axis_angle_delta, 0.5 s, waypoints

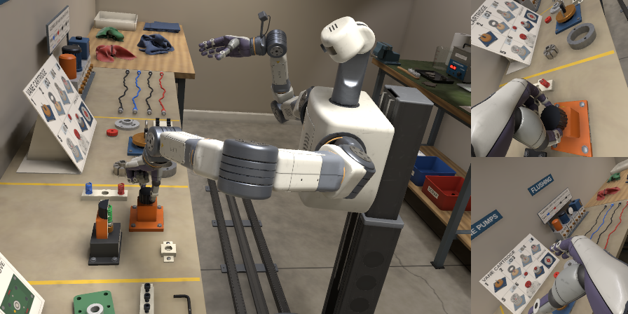R 427 -377 367, 79 49 -35, 54 -84 5, 96, tips 15 -12 123, 21 106 124, 4 106 125, -13 107 122, -28 104 102. L 540 101 90, 0 0 -100, -61 79 0, 24, tips 15 -20 124, 16 -72 125, 7 -45 63, -10 -43 56, -22 -41 51. Base. Camera 362 1142 724, -4 -90 -44, -99 -1 11

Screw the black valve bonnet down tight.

right position: 0.0 0.0 0.0
left position: 0.0 0.1 0.0; rotation: 0.00 0.00 -1.00 49.6; gripper: 0.9; thumb: 0.2 -1.9 -0.4; index: 0.2 2.0 -0.5; middle: 0.0 0.0 0.0; ring: 0.0 0.0 0.0; little: 0.1 0.1 0.0
base: 0.0 0.0 0.0
